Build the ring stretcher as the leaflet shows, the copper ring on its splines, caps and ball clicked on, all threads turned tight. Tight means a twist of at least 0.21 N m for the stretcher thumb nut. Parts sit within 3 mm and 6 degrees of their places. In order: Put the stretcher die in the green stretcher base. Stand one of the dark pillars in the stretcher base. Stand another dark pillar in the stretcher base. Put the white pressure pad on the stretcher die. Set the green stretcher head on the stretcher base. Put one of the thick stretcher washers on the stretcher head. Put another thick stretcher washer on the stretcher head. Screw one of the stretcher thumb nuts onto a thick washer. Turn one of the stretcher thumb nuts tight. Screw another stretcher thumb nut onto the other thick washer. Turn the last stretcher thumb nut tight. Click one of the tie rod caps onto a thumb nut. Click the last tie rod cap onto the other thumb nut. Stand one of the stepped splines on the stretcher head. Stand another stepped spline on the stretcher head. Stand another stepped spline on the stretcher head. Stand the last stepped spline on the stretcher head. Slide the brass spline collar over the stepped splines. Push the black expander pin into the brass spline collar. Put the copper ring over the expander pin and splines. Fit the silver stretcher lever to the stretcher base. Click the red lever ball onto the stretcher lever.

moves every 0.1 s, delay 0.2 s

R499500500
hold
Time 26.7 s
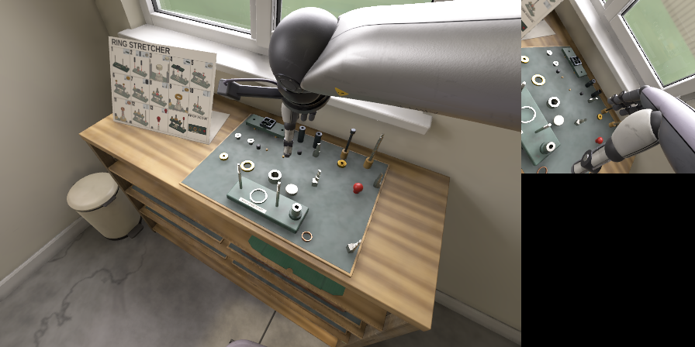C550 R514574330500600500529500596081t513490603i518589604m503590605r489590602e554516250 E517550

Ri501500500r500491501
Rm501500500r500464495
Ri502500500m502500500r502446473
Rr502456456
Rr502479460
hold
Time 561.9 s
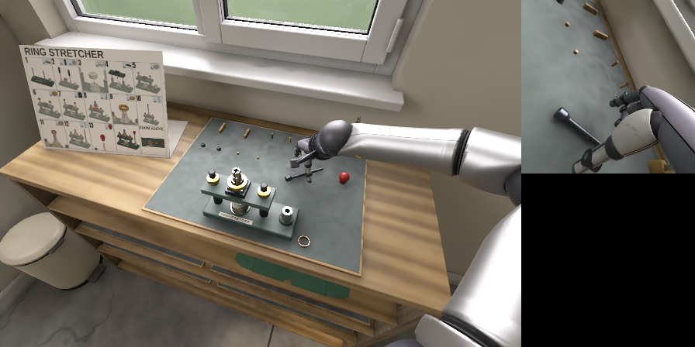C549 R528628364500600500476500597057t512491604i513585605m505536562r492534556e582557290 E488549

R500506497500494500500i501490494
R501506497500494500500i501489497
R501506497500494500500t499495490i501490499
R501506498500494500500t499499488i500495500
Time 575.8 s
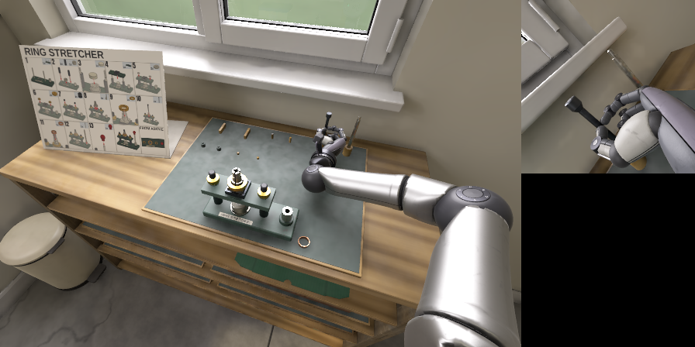C549 R548617392480499598597511520000t515528591i518543592m506537554r492536548e579585297 E488549

R499504499
R499502499
R499501499
hold
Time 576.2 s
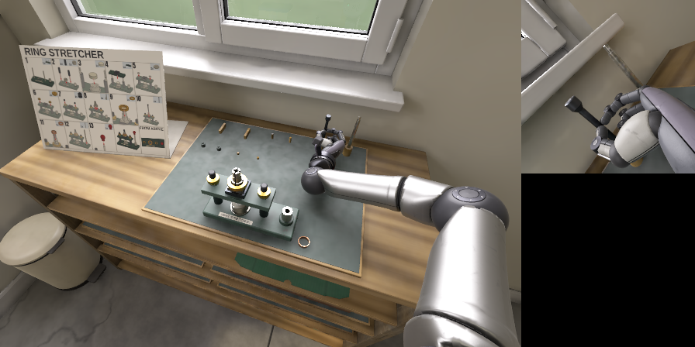C549 R548619392480499598597511520000t515528591i518543592m506537554r492536548e578586298 E488549

hold
hold
Rt501504498i499496498
Rt501501499i500499499
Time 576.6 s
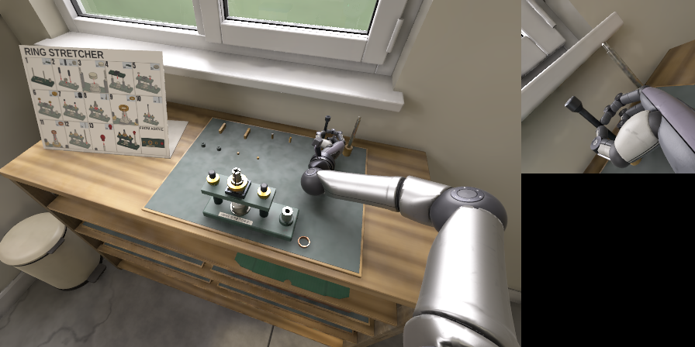C549 R548620392480499598597510520000t515528591i518543592m506537554r492536548e578586298 E488549

Rt500499500i500501500
Rt500498500i501502500
Rt500496500i501504500
Rt500493501i500510500m500499503r500499503
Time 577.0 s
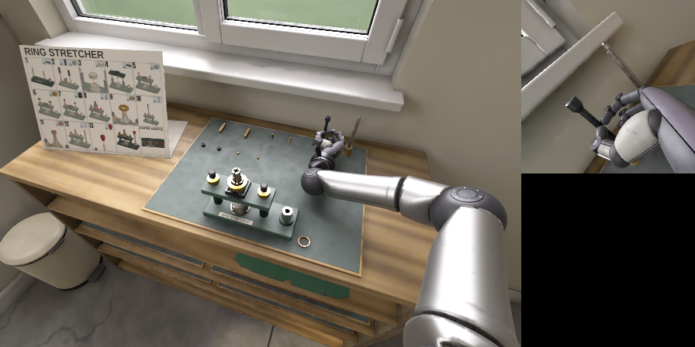C549 R548620392480499598597510520000t515528591i518544592m506537554r492536548e578586298 E488549

Rt500497500i499509500m500500505r500498505
Rt500500499i498507500m499500505r500498505
Rt500502499m499500505r500499504
Ri498501500r500500503
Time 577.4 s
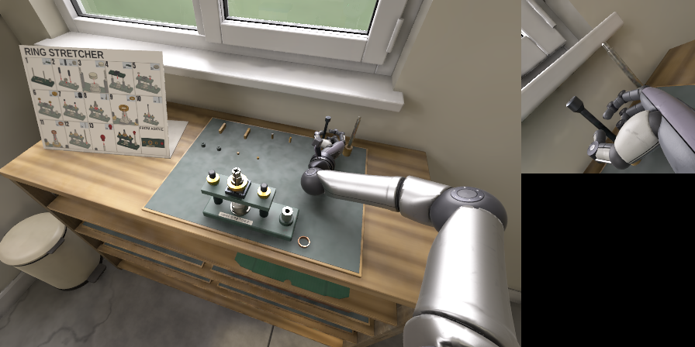C549 R548620392480499598597510520010t515523591i518553592m506537558r492534552e578586298 E488549

Ri498500500r500500502
Rm500500501
R500498498
R500496491
